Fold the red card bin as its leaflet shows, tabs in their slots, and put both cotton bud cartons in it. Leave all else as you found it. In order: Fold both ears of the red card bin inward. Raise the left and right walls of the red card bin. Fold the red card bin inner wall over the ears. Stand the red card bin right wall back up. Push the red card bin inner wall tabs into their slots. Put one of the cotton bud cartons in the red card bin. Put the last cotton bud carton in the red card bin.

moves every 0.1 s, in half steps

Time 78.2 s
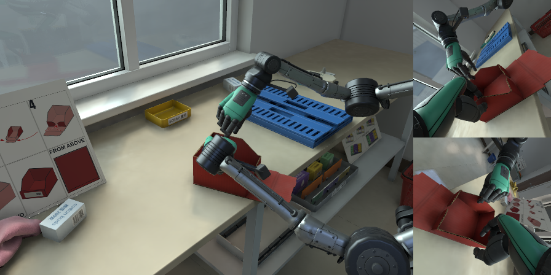C531 R520628469481594527436509424017t515525625i515569625m507544573r490541565l478540559e618610488 L510634435485592536466530411000t515457622i517446624m507455563r490457556l478459551e569620348

R505482502t500498500i500502500m500500501
R507488501498502501500
R511492499496504502500t500498500i500501500
R515494499495506503500
R519492497494508506500t500498500i500502500
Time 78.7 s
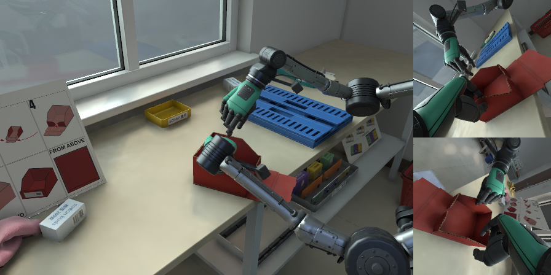C531 R523625468481595525434507425020t515522625i515571625m507544574r490541566l478540559e620611490 L510634435485592536466530411000t515457622i517446624m507455563r490457556l478459551e569620348

R524494494492510506500
R529496491490512507500t500498500i500502500
R534496491490514510500
R536496490488516511500t500498500i499502500
R540496490484516513500
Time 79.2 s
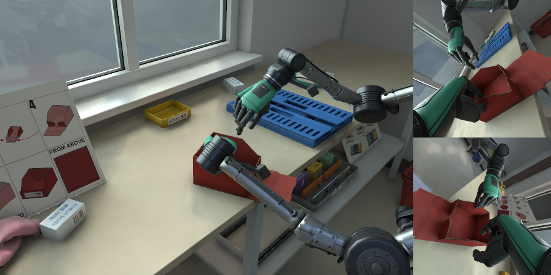C531 R531623466475595520425494434024t515520625i515574625m507544574r490541566l478540559e629619493 L510634435485592536466530411000t515457622i517446624m507455563r490457556l478459551e569620348

R544498488484518513500t500498500i500502500
R548498484482520514500
R551498484481522515500t500498500i500502500
R554500483481524515500
R556502482479524516500t500497500i500502500 Lt510480491
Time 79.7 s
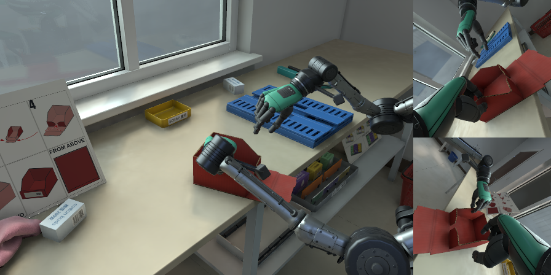C531 R544622461464593510417473452028t515518625i515576625m507544574r490541566l478540559e646630493 L510634435485592536466530411000t515457622i517446624m507455563r490457556l478459551e569620348

R559502480478526518500
R547502486484520513500
R521500493492510506500
hold
hold
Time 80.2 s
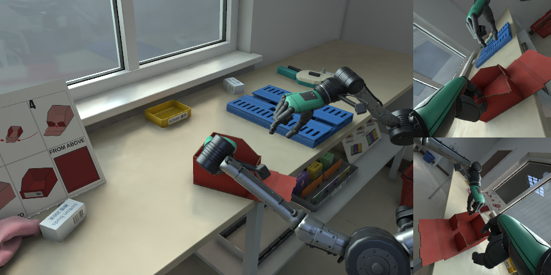C531 R553622458455589505415459468030t514516625i515578625m507544574r490541566l478540559e659637489 L510634435485592536466530411000t516457622i517446624m507455563r490457556l478459551e569620348

hold
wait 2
Rt500497501i500504501m499499505r500499501
Rt500489501i502514501m498504523r500497512l501498505
Rt500480500i504522500m498528544r498512541l501500526
Rt501477498i503519499m499552544r497540554l497523546
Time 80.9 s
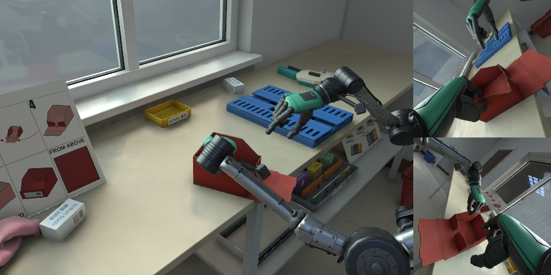C531 R553622458456590505414460468050t514505626i518593627m505548599r490538582l480537568e658637489 L510634435485592536466530411000t516457622i517446624m507455563r490457556l478459551e569620348

R500500500t501483497i502513497m500552527r497566540l492559539
Ri502506498m499530507r499549516l492562516
Rm499518500r500525500l497538498
Rr500511498l500515493
Rt500499500r500508499
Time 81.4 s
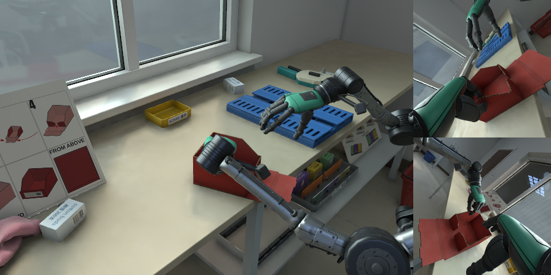C531 R553622458456590505414460468096t515488623i520601626m504604625r487601622l472600605e659637489 L510634435485592536466530411000t516457622i517446624m507455563r490457556l478459551e569620348

Rm500502500
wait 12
Lt511481490i505525486
hold
hold
Lt511480491i505524487
hold
hold
hold
hold
hold
hold
hold
hold
R499508489491514496500t500503501i501502500m500497500r500497500l500498501
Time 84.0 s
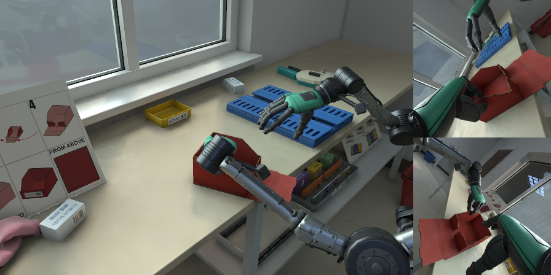C531 R553622458456590505414460469096t515488623i520602625m504606625r487607622l472604602e659637489 L510634435485592536466530411000t516457622i517446624m507455563r490457556l478459551e569620348

R497514477483526493500t500506502i501500500
R497518470483530493500i500498500m500495500r500495500l500497502
R499520469486530494500t500506501i500499500m500499500r500494500l500496502
R503522467488528495500t500514502i500495501m500498500l500496502
R505524466489526497500t500503500i500496500m500496500l500501500
